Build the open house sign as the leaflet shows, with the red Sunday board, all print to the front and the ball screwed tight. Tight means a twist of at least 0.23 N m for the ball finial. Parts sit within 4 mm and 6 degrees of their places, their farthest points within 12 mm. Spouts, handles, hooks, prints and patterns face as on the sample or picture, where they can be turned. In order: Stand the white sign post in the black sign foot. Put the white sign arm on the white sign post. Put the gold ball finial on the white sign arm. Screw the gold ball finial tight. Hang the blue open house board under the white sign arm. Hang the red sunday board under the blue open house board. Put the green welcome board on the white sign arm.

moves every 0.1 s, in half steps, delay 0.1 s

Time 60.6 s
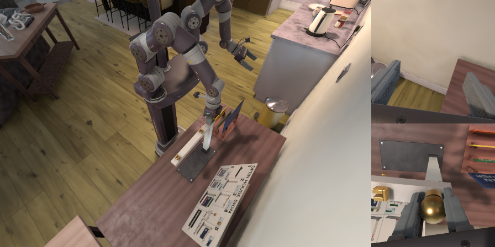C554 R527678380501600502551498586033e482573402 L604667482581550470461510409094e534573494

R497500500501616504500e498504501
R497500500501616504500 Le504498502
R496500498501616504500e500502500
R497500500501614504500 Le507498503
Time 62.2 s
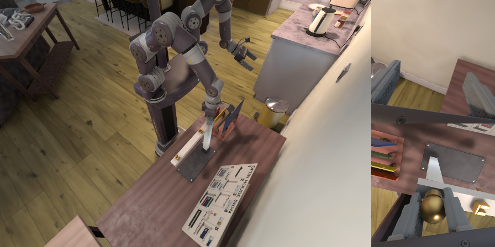C554 R527678380501600501475501403033e481573402 L604667482581550470461510409094e534573494

hold
hold
R497498500502492499500
R497498500500450497500
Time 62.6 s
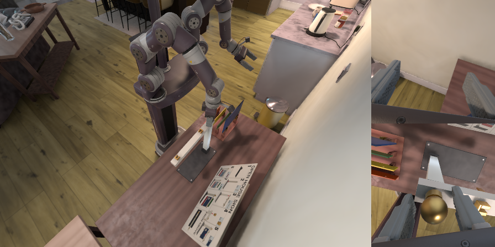C554 R527679380501600501475502403056e482573402 L604667482581550470461510409094e534573494

R497498500499406498500
R498498501499388498500
R500500500499386498500
R499500498499384498500
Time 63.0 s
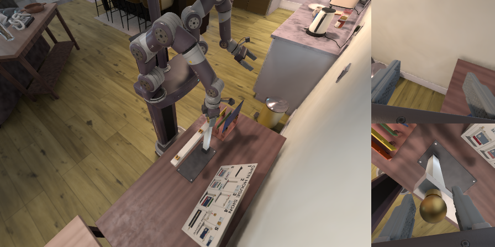C554 R527678380501600502534501406056e482573402 L604667482581550470461510409094e534573494

R497498500500384497500
R497498500500384497500
R498498501499384498500
R498500501499384498500
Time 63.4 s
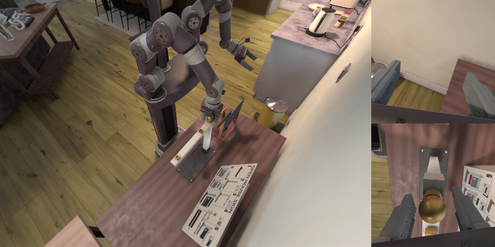C554 R527678380501600502594500467056e482573402 L604667482581550470461510409094e534573494

R499500498500384497500
R499498498500386497500
R498498501499386498500
R498500501498384497500
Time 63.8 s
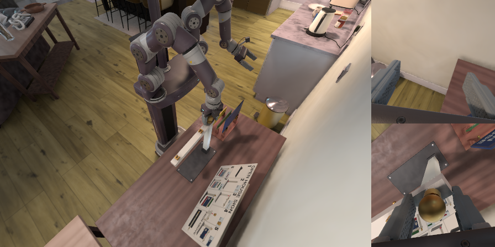C554 R527678380501600502585498553056e482573402 L604667482581550470461510409094e534573494

R497500500498384497500
R497498500499384498500
R497498500499384498500
R497500500499386498500
